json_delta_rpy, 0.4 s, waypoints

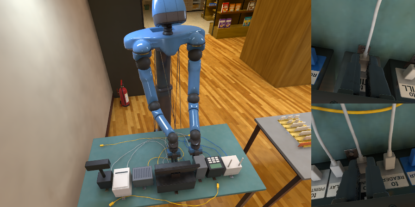R 613 -140 52, 37 -5 -93, 14 99 0, 14. L 634 24 50, 37 -6 -93, 15 99 0, 14. Base. Camera 1205 -387 1195, -75 16 -64, 25 97 -5

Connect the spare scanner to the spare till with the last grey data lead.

{"right": {"position": {"x": 5.6, "y": -0.5, "z": 4.4}, "rotation": {"roll": 0.0, "pitch": -1.3, "yaw": 0.0}, "grip": 0.00}, "left": {"position": {"x": 7.5, "y": -1.0, "z": 4.9}, "rotation": {"roll": -0.3, "pitch": -1.3, "yaw": 0.0}, "grip": 0.00}, "base": {"forward": 1.1, "left": -0.1, "turn_left": 0.0}}
